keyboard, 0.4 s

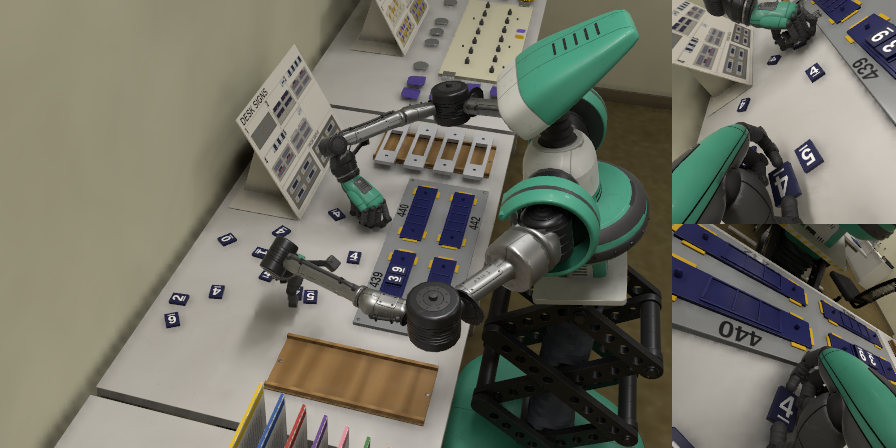R 85 1245 1589, 0 100 0, 79 0 -62, 21, tips 16 21 107, 17 70 108, 6 43 73, -10 40 65, -21 39 59. L -84 1201 1287, 0 100 0, -8 0 -100, 20, tips 17 -22 107, 18 -70 108, 6 -45 63, -10 -43 56, -22 -42 51. Base. Camera 2023, 0 62 79, 100 0 0

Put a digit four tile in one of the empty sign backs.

R> d1 r11 w1 x16 thumb 0 5 -2 index 0 -6 -2 middle 0 0 -4 ring 0 0 -4 little 0 0 -1 L> d8 w1 e2 x15
